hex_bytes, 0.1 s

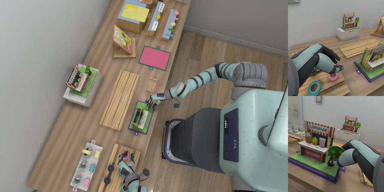R 40 934 211, -41 76 -51, -91 -28 31, 0, tips 13 33 105, 17 45 106, 4 45 106. L -71 846 -47, 20 77 61, 95 0 -30, 15, tips 13 -26 105, 18 -53 106, 3 -53 106. Base. Camera 1809, 0 96 28, 100 0 0

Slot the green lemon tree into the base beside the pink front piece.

80481480089C7D3869FFF800800800800800800800800800800800800800800800D22800800800800800800800800800800800800
